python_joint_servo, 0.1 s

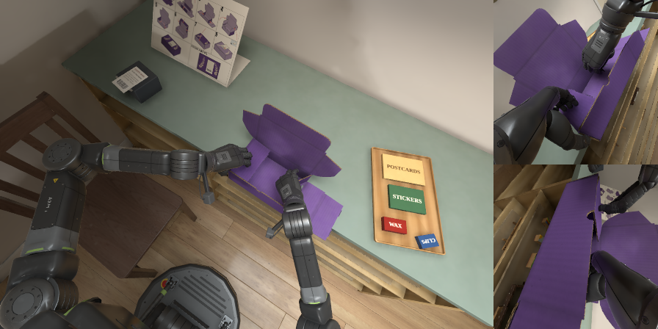R joints 61 24 -44 97 32 -65 -31, 652 -90 826, 62 -25 -75, 41 91 3, 0, tips 14 42 123, 22 55 125, 3 53 124, -12 66 121, -31 79 111. L joints 92 45 -79 110 54 -58 37, 578 102 877, 24 -3 -97, -81 55 -22, 65, tips 15 -6 125, 21 -85 126, 4 -87 125, -12 -88 122, -27 -90 109. Torso joints 172. Base. Camera 319 -62 1602, 37 18 -91, 54 -84 5
right.servo_j([1.057, 0.411, -0.771, 1.687, 0.557, -1.140, -0.540])
right.gripper.move(0.000)
right.move_thumb(0.014, 0.042, 0.123)
right.move_index(0.022, 0.055, 0.125)
right.move_middle(0.003, 0.053, 0.124)
right.move_ring(-0.012, 0.066, 0.121)
right.move_little(-0.031, 0.079, 0.111)
left.servo_j([1.612, 0.782, -1.383, 1.919, 0.934, -1.007, 0.639])
left.gripper.move(0.065)
left.move_thumb(0.015, -0.006, 0.125)
left.move_index(0.021, -0.085, 0.126)
left.move_middle(0.004, -0.087, 0.125)
left.move_ring(-0.012, -0.088, 0.122)
left.move_little(-0.027, -0.090, 0.109)
torso.move(0.172)
base.move(0.000, 0.000, 0.000)

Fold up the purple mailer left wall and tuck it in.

right.servo_j([1.052, 0.409, -0.776, 1.681, 0.560, -1.140, -0.538])
right.move_thumb(0.020, 0.061, 0.114)
right.move_index(0.021, 0.049, 0.123)
right.move_middle(0.005, 0.041, 0.117)
right.move_ring(-0.012, 0.065, 0.121)
left.servo_j([1.635, 0.817, -1.405, 1.830, 1.181, -0.858, 0.332])
left.gripper.move(0.064)
left.move_thumb(0.015, -0.007, 0.125)
left.move_index(0.021, -0.083, 0.125)
left.move_middle(0.004, -0.088, 0.125)
torso.move(0.171)
